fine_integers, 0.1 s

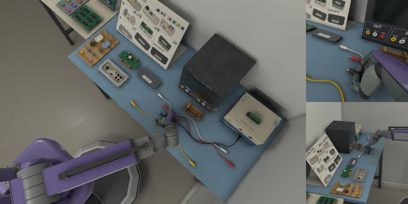R 587 -137 -4, -11 50 -86, 99 2 -12, 0, tips 18 36 104, 19 57 103, 7 32 78, -9 29 71, -16 31 61. Base. Camera 370 -277 1056, 22 21 -95, 64 -77 -2
58681,-13697,-390,-18982,-18679,-3840,0,1784,3634,10406,1949,5708,10317,677,3248,7772,-871,2943,7138,-1643,3051,6127,0,0,0

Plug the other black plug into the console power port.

58623,-13881,152,-18957,-18607,-3843,21,1786,4129,10103,2037,5230,10052,677,3148,7372,-871,2843,6738,-1643,3051,5827,18,-10,3
